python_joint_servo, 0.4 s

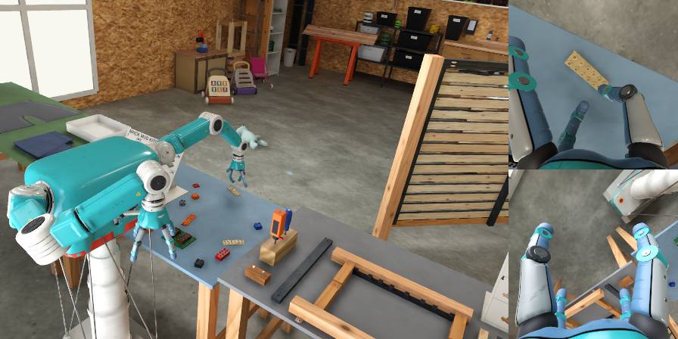R joints 96 45 -51 87 102 -115 -23, 458 -155 422, 0 0 -100, 0 100 0, 126, tips 0 -73 123, 72 0 123, 0 72 123, -72 0 123. L joints 30 106 -115 59 -3 47 -19, 65 819 82, 1 0 -100, 39 92 0, 22, tips 0 18 123, 96 0 108, 0 -18 123, -96 0 108. Torso joints 433. Base. Camera 1117 -770 1129, -46 77 -45, 83 55 10
right.servo_j([1.681, 0.788, -0.899, 1.524, 1.779, -2.011, -0.398])
right.gripper.move(0.126)
right.move_thumb(0.000, -0.073, 0.123)
right.move_index(0.072, 0.000, 0.123)
right.move_middle(0.000, 0.072, 0.123)
right.move_ring(-0.072, 0.000, 0.123)
left.servo_j([0.520, 1.845, -2.001, 1.026, -0.055, 0.828, -0.324])
left.gripper.move(0.022)
left.move_thumb(0.000, 0.018, 0.123)
left.move_index(0.096, 0.000, 0.108)
left.move_middle(0.000, -0.018, 0.123)
left.move_ring(-0.096, 0.000, 0.108)
torso.move(0.433)
base.move(0.000, 0.000, 0.000)

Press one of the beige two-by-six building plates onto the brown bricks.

left.servo_j([0.526, 1.760, -2.143, 0.932, 0.136, 0.848, -0.422])
left.gripper.move(0.023)
left.move_thumb(0.000, 0.018, 0.124)
left.move_index(0.096, 0.000, 0.109)
